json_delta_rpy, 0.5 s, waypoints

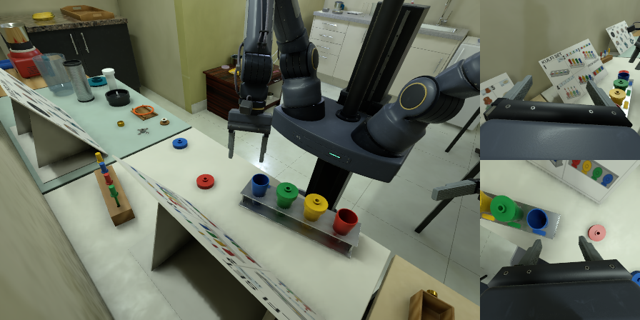R 438 -96 928, 26 18 -95, 57 -82 0, 75. L 435 340 1079, 82 -57 -7, -56 -75 -35, 110. Base. Camera 830 218 1329, -58 -50 -64, -68 73 5

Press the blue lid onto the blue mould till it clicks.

{"right": {"position": {"x": 5.7, "y": -157.0, "z": -30.4}, "rotation": {"roll": -0.3, "pitch": -0.5, "yaw": -31.9}}, "left": {"position": {"x": 0.0, "y": -0.3, "z": 0.0}}}
